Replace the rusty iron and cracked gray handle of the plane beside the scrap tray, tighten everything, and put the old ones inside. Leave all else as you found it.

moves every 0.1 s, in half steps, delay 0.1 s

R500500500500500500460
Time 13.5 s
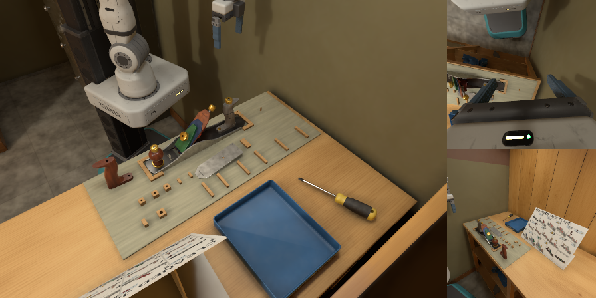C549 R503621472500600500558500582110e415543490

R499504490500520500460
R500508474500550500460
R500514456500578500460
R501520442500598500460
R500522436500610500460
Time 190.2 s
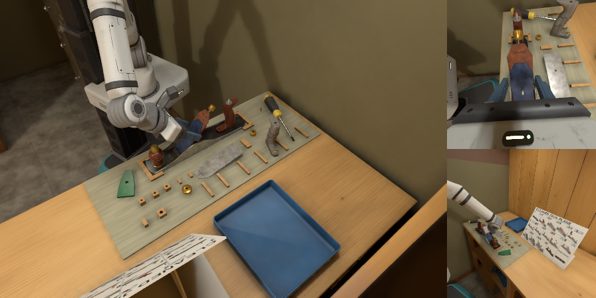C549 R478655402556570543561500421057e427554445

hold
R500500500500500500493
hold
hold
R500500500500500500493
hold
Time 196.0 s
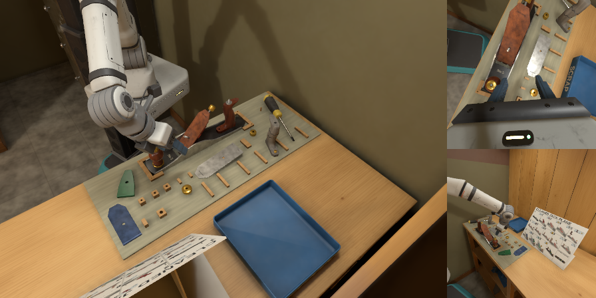C549 R470646380541586531585477453060e427556442

R538510601548548498500
R518516583542538498500
R505518554530524499500
R500510526
hold
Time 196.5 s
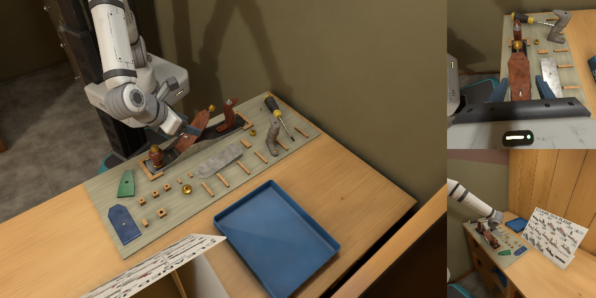C549 R479649402556571542561499421060e426553449

hold
hold
R506508503
R513514509
R515516511
R511512509
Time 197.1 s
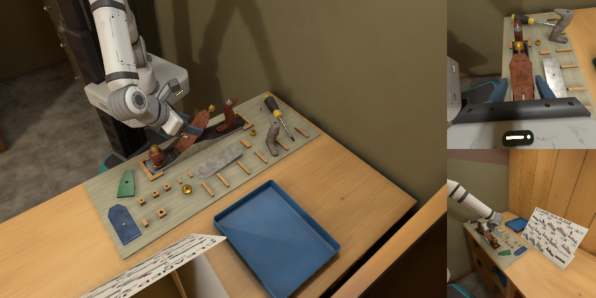C549 R480651404556570543561500420060e427553448

R504508504
hold
R500500500
hold
R500500500500500500493
R500500500
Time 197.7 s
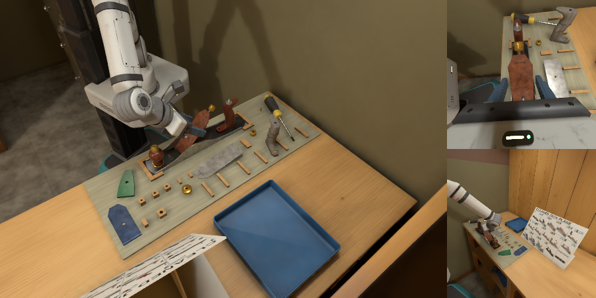C549 R481652405556570543561500420060e427553448

hold
hold
R500500500500500500493
hold
R500500500500500500493
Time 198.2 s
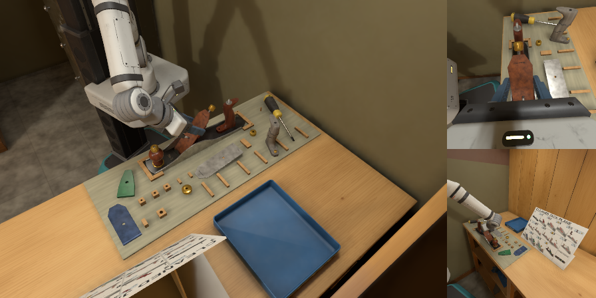C549 R481652405556570543561500420050e427553448

hold
R498496498
R487482489
R474464480
R474444476494494497500
R479428474487486495500
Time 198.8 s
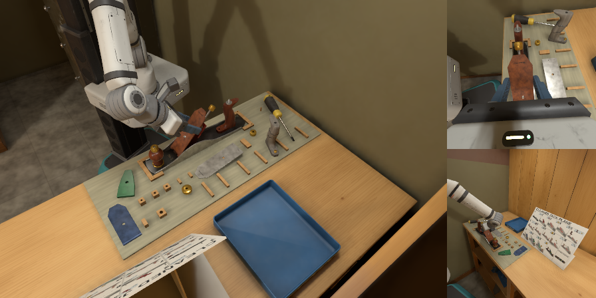C549 R478648402556571543561500421050e426553449

R479414464475474494500
R469408449467466493500
R447430431464462497500
R430464416462464504500
R419502411465468507500
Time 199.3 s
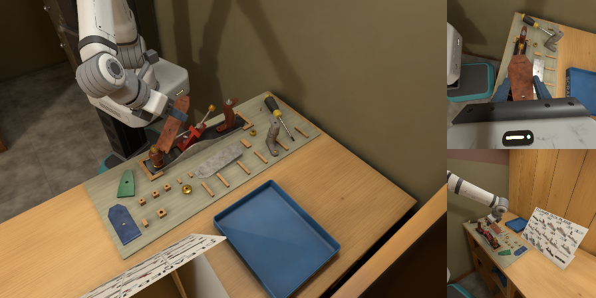C549 R469629389548579538579480442050e423551453

R416524415465470511500
R412542420467472515500
R412552422470472519500
R415560426474474519500
R417564427474476519500
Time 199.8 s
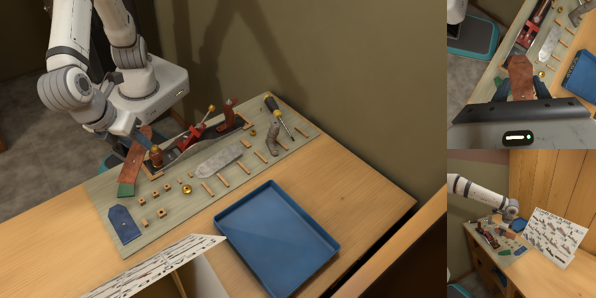C549 R447637368530592524593477471050e420555443

R415566432476478520500
R415568434476478520500
R416572436478476520500
R416572436480476518500
R416572440484476518500
